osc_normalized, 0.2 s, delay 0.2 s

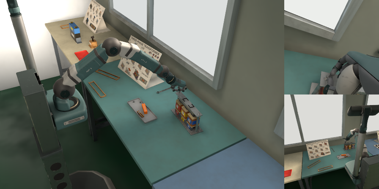R 752 -110 1012, 13 22 -97, 87 -50 1, 2, tips 18 34 106, 18 58 108, 6 44 66. Base. Camera -128 -1201 1994, 39 71 -59, 87 -49 -1

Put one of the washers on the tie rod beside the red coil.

[0.000, 0.000, 0.000, 0.000, 0.000, 0.000, 1.00, 0.000, 0.000, 0.000, 0.000, 0.000, 0.000, 0.000, 0.000, 0.000, 0.000, 0.000, 0.000]
